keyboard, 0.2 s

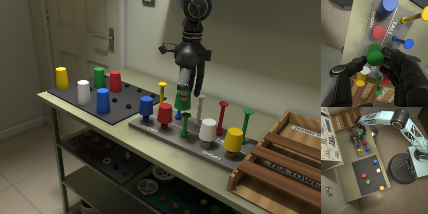R 107 352 834, 1 100 5, 33 -5 94, 42, tips 0 -32 176, 30 28 177, 0 33 178, -30 27 177. Camera 540, 3 44 90, 100 -6 0

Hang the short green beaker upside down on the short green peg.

> d10 f4 s11 x15 thumb 0 1 0 ring 0 -1 0
